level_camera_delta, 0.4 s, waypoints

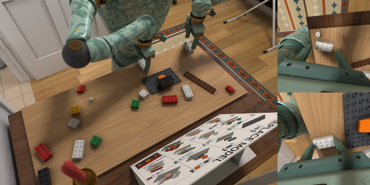R 25 657 627, -1 100 0, 46 0 -89, 62. L 264 628 751, 1 100 1, 20 1 -98, 78. Base. Camera 1470, 0 82 57, 100 0 0

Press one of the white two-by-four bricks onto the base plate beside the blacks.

R508459475501500500490 L501500500500500500500 B500500500
